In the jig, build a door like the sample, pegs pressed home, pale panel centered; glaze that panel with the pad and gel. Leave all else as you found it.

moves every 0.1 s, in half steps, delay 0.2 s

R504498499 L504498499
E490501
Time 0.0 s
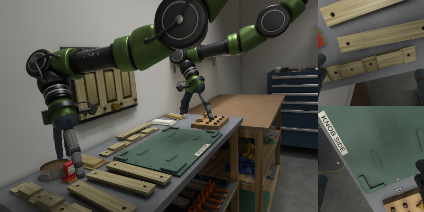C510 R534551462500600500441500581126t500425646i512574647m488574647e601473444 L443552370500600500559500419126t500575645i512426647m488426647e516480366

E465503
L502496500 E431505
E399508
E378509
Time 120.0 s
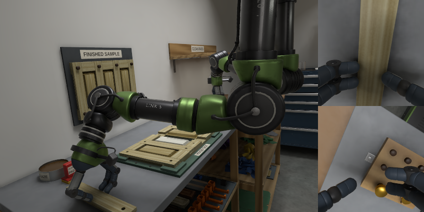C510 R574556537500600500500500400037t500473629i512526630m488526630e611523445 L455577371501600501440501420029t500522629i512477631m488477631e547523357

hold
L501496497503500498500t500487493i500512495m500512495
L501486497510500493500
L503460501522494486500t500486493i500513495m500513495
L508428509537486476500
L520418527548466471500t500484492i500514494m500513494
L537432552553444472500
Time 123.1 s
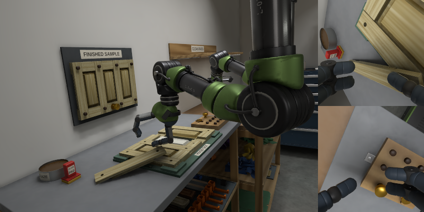C510 R574556537500600500500500400037t500473629i512526630m488526630e611523445 L483560417434575491575566505043t500531629i512471630m488471631e552523350

L481500482506394484500
L480500480517398475500
L479500478528402470500
L479500478542408470500
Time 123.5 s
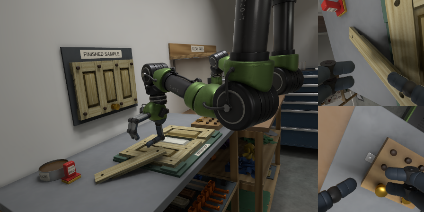C510 R574556537500600500500500400037t500473629i512526630m488526630e611523445 L480560414456576452559565549043t500531629i512471630m488471631e544523363

L480498477551412471500
L482498476560416478500
L484498475562418485500
L488504474562420493500
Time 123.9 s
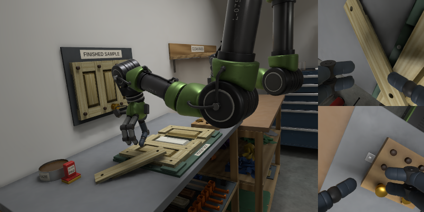C510 R574556537500600500500500400037t500473629i512526630m488526630e611523445 L477561411499591458529541587043t500531629i512471630m488471631e538522365

L489506476560424501500
L492514481554440505500
L496518486543458507500
L499516491526478507500
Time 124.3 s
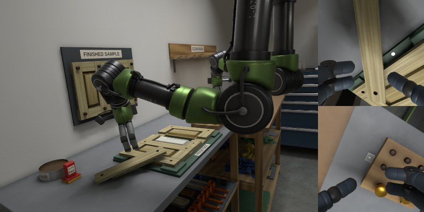C510 R574556537500600500500500400037t500473629i512526630m488526630e611523445 L475562408517598499484504599043t500531629i512471630m488471631e546523357

hold
hold
hold
L502500499
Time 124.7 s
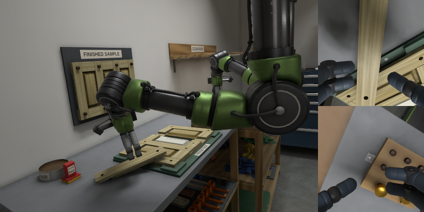C510 R574556537500600500500500400037t500473629i512526630m488526630e611523445 L474564407512597521465484592043t500531629i512471630m488471631e556523354

hold
hold
hold
L502500499
hold
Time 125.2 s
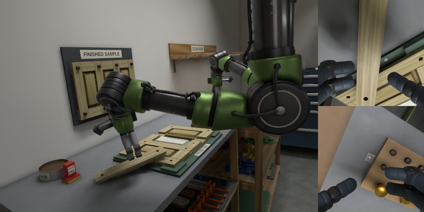C510 R574556537500600500500500400037t500473629i512526630m488526630e611523445 L474564407512597521465484592043t500531629i512471630m488471631e556523354

hold
L503522498499498498500
L504540499498498497500
L506550501497500495500
L505542504
L504526502
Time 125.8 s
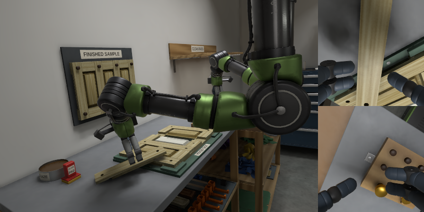C510 R574556537500600500500500400037t500473629i512526630m488526630e611523445 L475569407513597520464485592043t500531629i512471630m488471631e556523354

hold
hold
hold
Lt500496500i500504500m500504500
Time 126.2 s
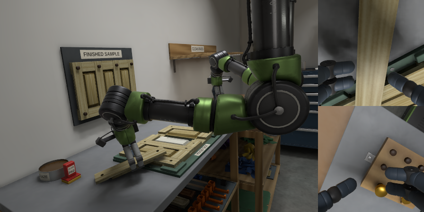C510 R574556537500600500500500400037t500473629i512526630m488526630e611523445 L475573407514597519465487593043t500531629i512471630m488471631e556523354

L500496500t500488500i500512500m500512500
Lt500488500i500512500m500512500
Lt500497498i500502499m500502498
hold
L502502499m500499498
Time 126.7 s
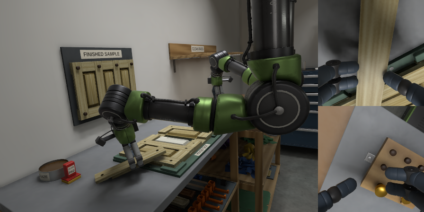C510 R574556537500600500500500400037t500473629i512526630m488526630e611523445 L475572407514597520465486593029t500524630i512478631m488477632e555523354

Lt500494498i500505499m500505499
Lt500493499m500506500
Li500506499m500506500
Lt500492498m500506499
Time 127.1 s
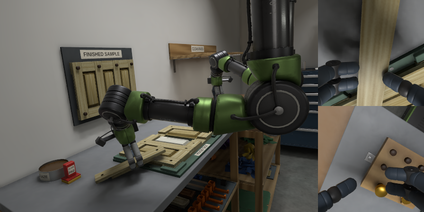C510 R574556537500600500500500400037t500473629i512526630m488526630e611523445 L475573407514597519465486593029t500524628i512477630m488477630e555523354

Lt500492497
Lt500491496i500506498m500506498
Lt500490495
hold
Lt500489495i500507498m500507498
hold
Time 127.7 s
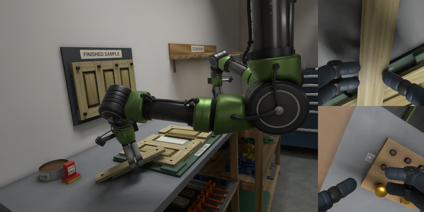C510 R574556537500600500500500400037t500473629i512526630m488526630e611523445 L475573407514597520465486593029t500524630i512478630m488478631e555523354

Lt500488494i500508497m500508497
hold
Lt500487493i500509497m500509497
L502498499
L502490499
L503478501t500485492i500510496m500510496
L509452511498506501500
L521436529497514502500i500511496m500511496
L543440562494530506500t500484491i500512495m500512495
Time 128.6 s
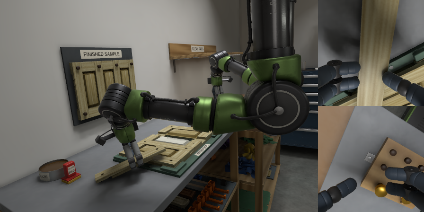C510 R574556537500600500500500400037t500473629i512526630m488526630e611523445 L475571407514597519465487593029t500524629i512478630m488478631e555523354

L564460594491544508500
L580480615490554511500t500483490
L586492623492558513500
L588498624493558512500t500482489i500513494m500513494
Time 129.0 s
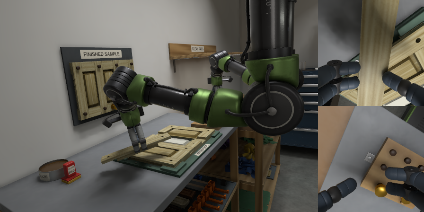C510 R574556537500600500500500400037t500473629i512526630m488526630e611523445 L483562419513598512483490598029t500524629i512478630m488478631e552523354

L587498625494558513500
L588498624496560512500
L588500624497560514500t500480488i500514494m500514494
L585514619499558513500
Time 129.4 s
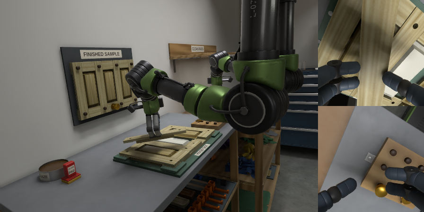C510 R574556537500600500500500400037t500473629i512526630m488526630e611523445 L497561440508600503519495598029t500524629i512478630m488478631e546523360

L576528608499552513500t500479487i500515493m500515493
L555544576501538509500
L531550544501522504500
L514540515t500478486i500516492m500516493
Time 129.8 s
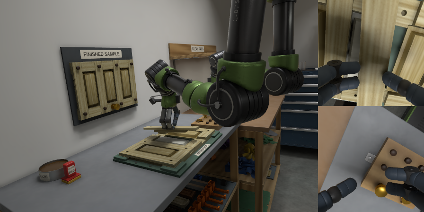C510 R574556537500600500500500400037t500473629i512526630m488526630e611523445 L511564461500600499551500586029t500523629i512478630m488478631e541522371

L504520502
L501504497503500501500t500477485i500517492m500517492
hold
Lt500476484i500518491m500518492
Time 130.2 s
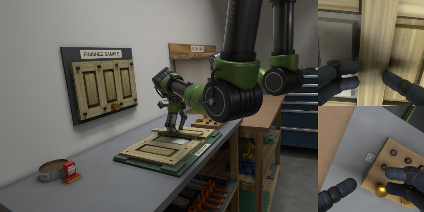C510 R574556537500600500500500400037t500473629i512526630m488526630e611523445 L514570464499600500556501583029t500523629i512478630m488478631e541522372

hold
hold
L499498498t500475483i500519491m500519491
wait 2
L502498496503500498500
L504498495506500498500
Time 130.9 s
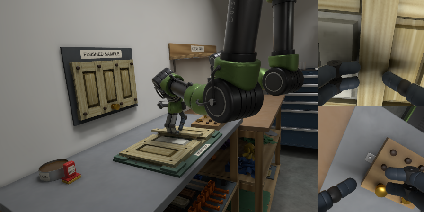C510 R574556537500600500500500400037t500473629i512526630m488526630e611523445 L514570464499600500556500583029t500523629i512478630m488478631e541522371

L504500492508500497500
L504500492508500497500
L504500492508500497500
L504500492508500497500
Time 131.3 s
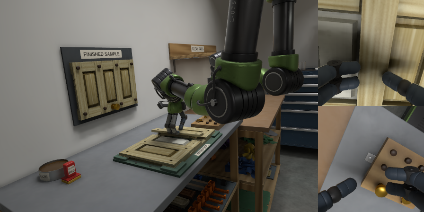C510 R574556537500600500500500400037t500473629i512526630m488526630e611523445 L514570464500600503556498583029t500523629i512478630m488478631e542522370

L504500492509500496500
L504500492509500496500
L504500492508500497500
L504500492508500497500
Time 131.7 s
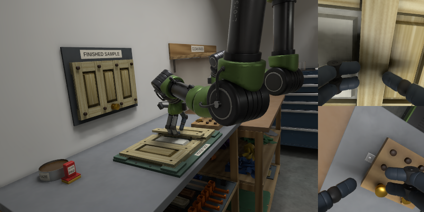C510 R574556537500600500500500400037t500473629i512526630m488526630e611523445 L515571463502600508556492583029t500523629i512478630m488478631e543523366

L503504493
L501508494
L499510496
L501508497
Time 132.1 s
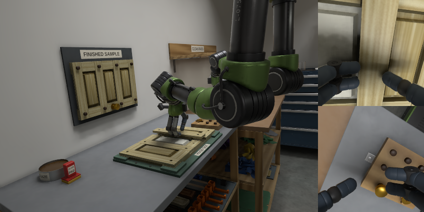C510 R574556537500600500500500400037t500473629i512526630m488526630e611523445 L515571462504599512556488582029t500523629i512478630m488478631e544523364

L502504499
L504502502
L504500499
L506502498
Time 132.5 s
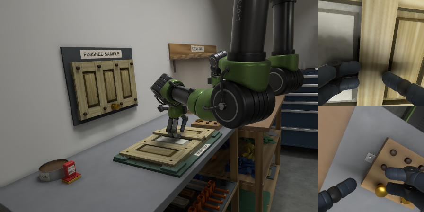C510 R574556537500600500500500400037t500473629i512526630m488526630e611523445 L515573462504599512556488582029t500523629i512478631m488478631e544523364

L502502496
L499502496
hold
hold
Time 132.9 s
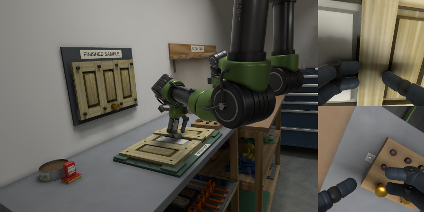C510 R574556537500600500500500400037t500473629i512526630m488526630e611523445 L516573462504599512555488582029t500523629i512478631m488478631e544523364

hold
L501502497
L502506499
L502508499
L502512499
L501514497
L500498500
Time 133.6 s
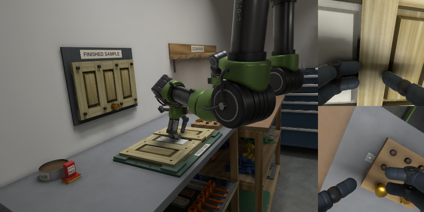C510 R574556537500600500500500400037t500473629i512526630m488526630e611523445 L516574462504599512556488582029t500524629i512478630m488478630e544523365

hold
L500498500
L501500497
hold
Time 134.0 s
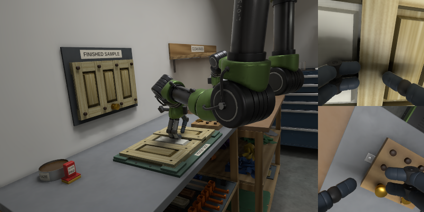C510 R574556537500600500500500400037t500473629i512526630m488526630e611523445 L516574462503599512556488582029t500524629i512478630m488478630e544523365

hold
L502498496
L502488496
L502480496
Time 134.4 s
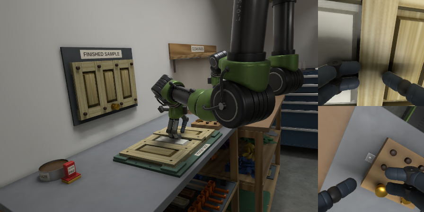C510 R574556537500600500500500400037t500473629i512526630m488526630e611523445 L516574462504599512556488582029t500524629i512478630m488478630e544523364

L501480497
hold
hold
Lt500475482i500519489m500519492
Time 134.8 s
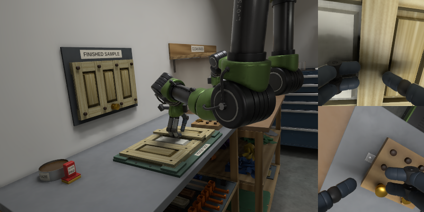C510 R574556537500600500500500400037t500473629i512526630m488526630e611523445 L516571462504599512556488582029t500523629i512478631m488478630e544523364

hold
hold
L501500497502498499500
L501502497
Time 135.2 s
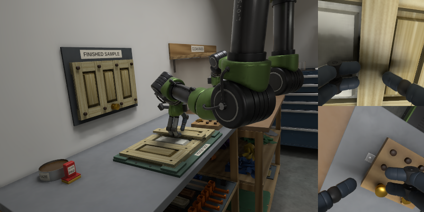C510 R574556537500600500500500400037t500473629i512526630m488526630e611523445 L516571462504599512556488582029t500523629i512478631m488478631e544523364

L501504497
L501506497
L501506497
L499506498
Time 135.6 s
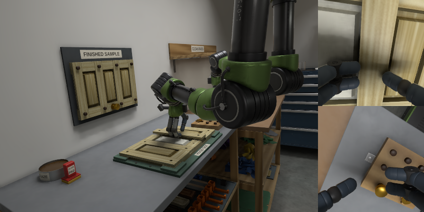C510 R574556537500600500500500400037t500473629i512526630m488526630e611523445 L516572462504599513555487583029t500523629i512478631m488478631e544523364

L501504502
L504502502
L506504501
L503500498
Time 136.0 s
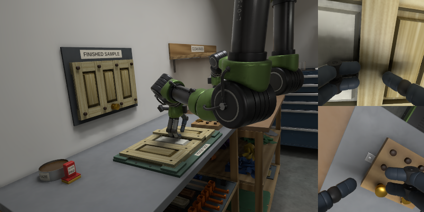C510 R574556537500600500500500400037t500473629i512526630m488526630e611523445 L516573462504599513555487583029t500524629i512478630m488478631e544523364

L502502496
L501502494
hold
hold
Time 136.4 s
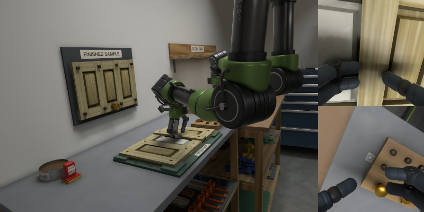C510 R574556537500600500500500400037t500473629i512526630m488526630e611523445 L516573462504599513555487583029t500524629i512478630m488478631e544523364

L501500497
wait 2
L501502497
L501506497
L501508497
L501512497
L501514497
